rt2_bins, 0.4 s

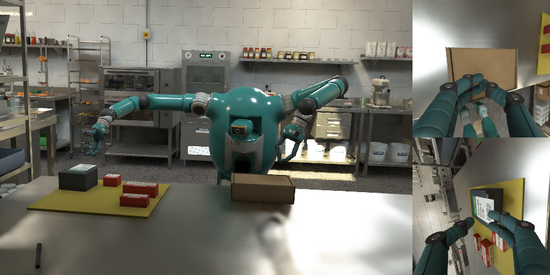R 504 -683 144, 83 -9 -55, -54 7 -84, 24, tips 0 -21 146, 12 20 147, -12 20 147. L 581 145 163, 18 -40 -90, -8 -92 39, 0, tips 0 4 145, 12 -4 146, -12 -5 146. Base. Camera 2175 -30 530, -98 -8 -18, -9 100 3

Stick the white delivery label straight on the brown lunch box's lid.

0 125 134 110 128 128 130 207 128 128 128 128 128 128 128 128 128 128 128 128 128 128 128 255 128 128 128 128 128 128 128 128 128 128 128 128
